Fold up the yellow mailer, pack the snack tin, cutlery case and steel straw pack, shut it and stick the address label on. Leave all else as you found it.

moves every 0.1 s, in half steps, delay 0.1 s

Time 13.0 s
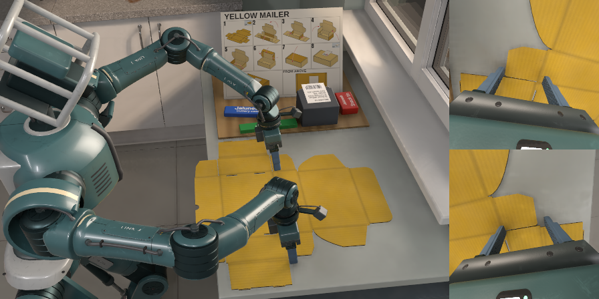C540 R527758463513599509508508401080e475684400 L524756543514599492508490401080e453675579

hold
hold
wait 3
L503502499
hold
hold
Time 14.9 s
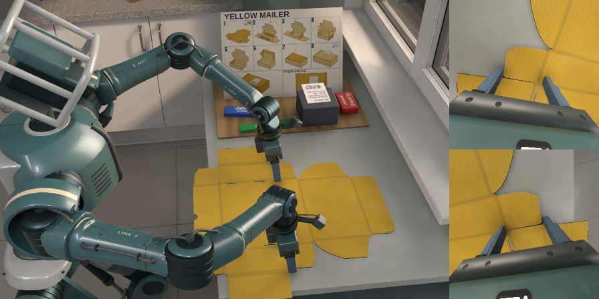C540 R525757455512599507507506400069e473683394 L525755534511599494509493401082e457677573

R461450554495500513500 L523482497498502520500
R447476571495500513500e513480549 L510532492497502512500
R438506584497498512500e514494555 L504546486496502507500
R446526568496498511500e513508552 L502530492
R466534538498500508500e507512532
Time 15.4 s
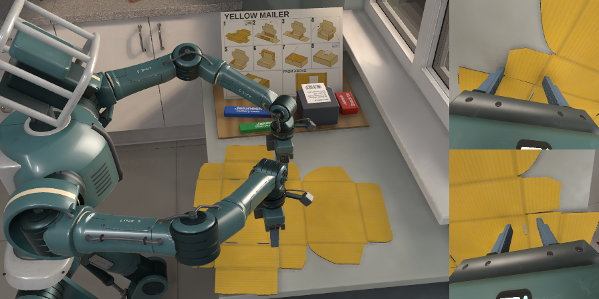C540 R513753469502600500508500400050e476679406 L528757534500600494508494400080e462681566

R483540518e504518516
R494540506
R499532502
R500528500
hold
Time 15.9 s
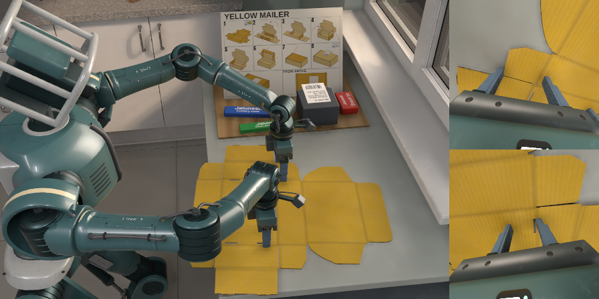C540 R511759472501600501507500400050e477682408 L527757533501600494508494400080e462681566

hold
hold
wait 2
L504504500
L506504501
hold
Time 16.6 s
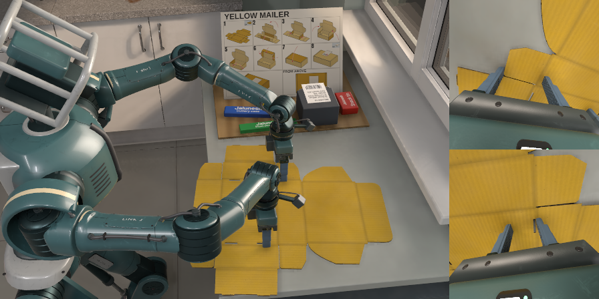C540 R511759472500600501507501400050e477682408 L528757534501600494508494401080e462681566

hold
L502504501
hold
L508504495499508502500
L517504482499520502500
L519504476500522500500
L512504484
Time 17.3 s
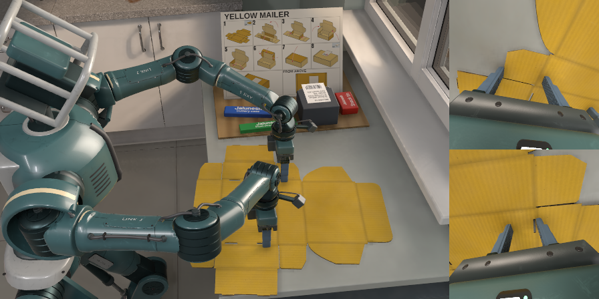C540 R511759472500600501507501400050e477682408 L529757532500600494499494400081e463683562

L507498492
L504484498
L502468497
L502458492
L504454481
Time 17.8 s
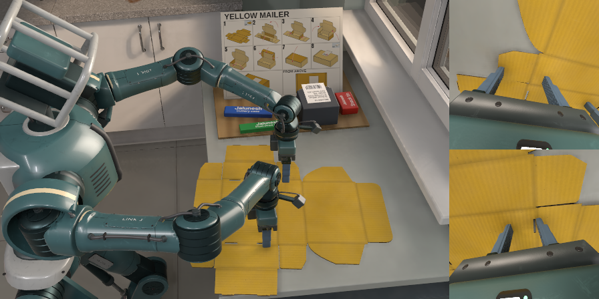C540 R511759472500600501507501400050e477682408 L530752529500600494496494400080e463680562

L503452467
L501460454
L501474443
L500492437499500502485
L501506440
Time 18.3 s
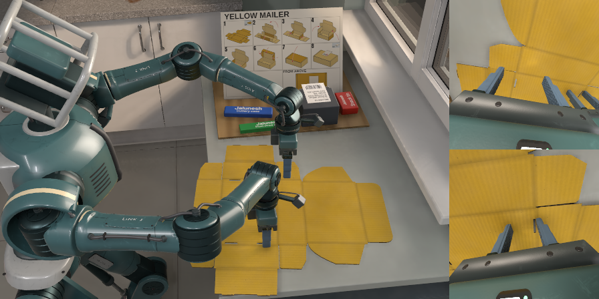C540 R511759472500600501507501400050e477682408 L530742520500600494496494400080e464676558

L503522448500500500471e511506462
L503534455e509510466
L502546466500500500478
L502556478
L503550488
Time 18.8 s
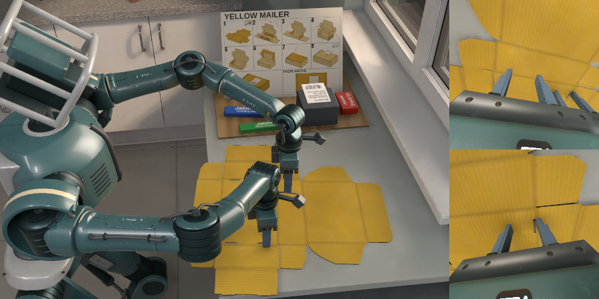C540 R511759472500600501507501400050e477682408 L529748507500600494496494400044e467678548

L503526495
L497492512500500500540
L485456540
L467444560
L444460562499500502500
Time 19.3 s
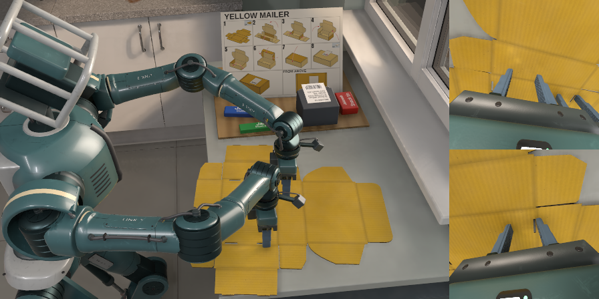C540 R511759472500600501507501400050e477682408 L528750508500600494496494400052e466678551

L425482560
L415498554e450464589
L408508545
L406514542
L407516540
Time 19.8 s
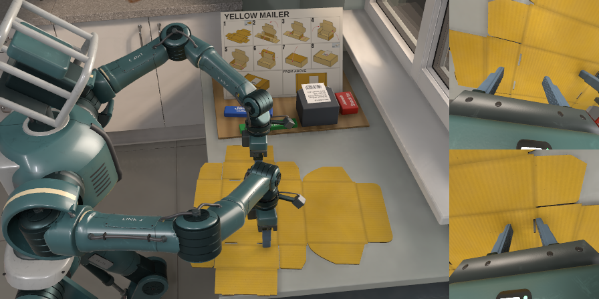C540 R511759472500600501507501400050e477682408 L508744523501600494496494400080e454668575

L408514538
L409520537e441496560
L410528535499500502500e445508553
L430540528e455528548
L459552518e478538529
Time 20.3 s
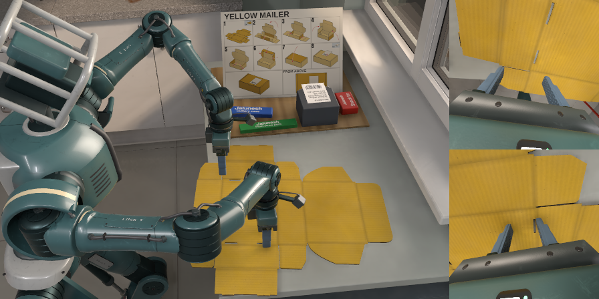C540 R511759472500600501507501400050e477682408 L483748533501600494496494400080e439667592

L484548507e500532507
L496532502e503514502
L502514501
L504506500
hold
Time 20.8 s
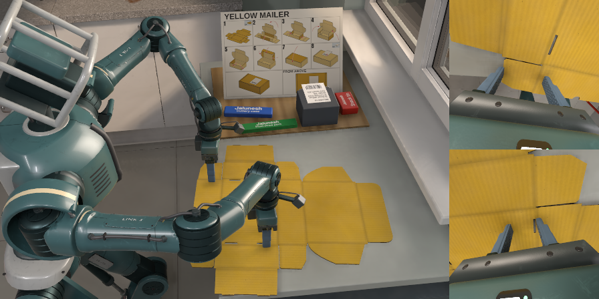C540 R511759472500600501507501400050e477682408 L476758536500600494497494400081e437673596

hold
hold
L503504490
L505504480
L504504481
L503502488
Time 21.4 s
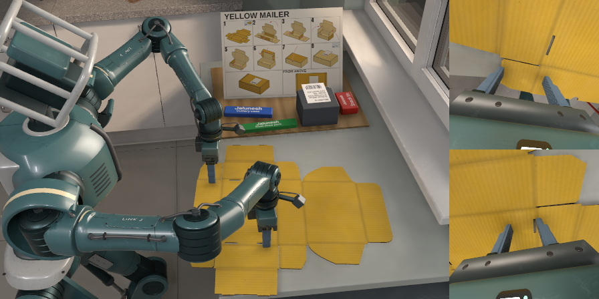C540 R511759472500600501507501400050e477682408 L477758534500600494497494400081e439673594

L503490495
L502476497
L503462495
L503454488
L504450474
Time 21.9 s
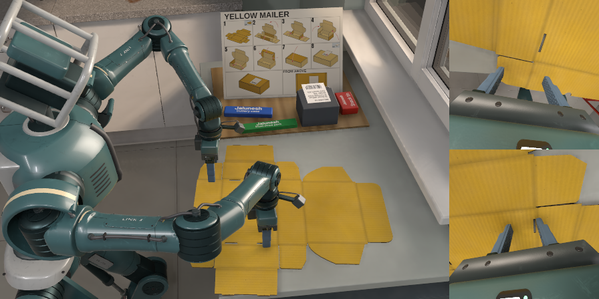C540 R511759472500600501507501400050e477682408 L477753532500600494497494400080e439671594

L502452462
L502466450e527474467
L501482440500502500485e534476458
L502500438
L501512443499500502472
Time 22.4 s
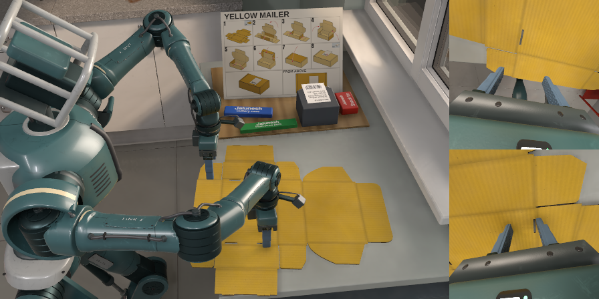C540 R511759472500600501507501400050e477682408 L476742520500600494496494400079e443665587

L501526452
L502538462500500500479
L502552473
L501554482
L501538491
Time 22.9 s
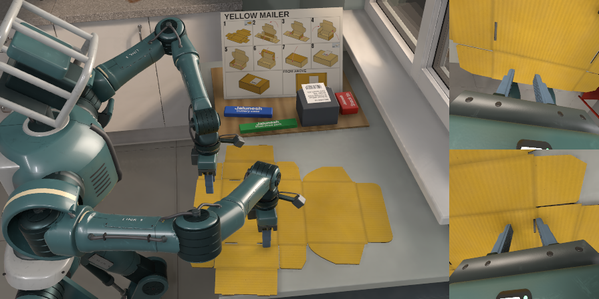C540 R511759472500600501507501400050e477682408 L476751508500600494496494400040e454669576

L506510501499500502540
L517472526e482482519
L532444549500500500500
L556448559
L576472556
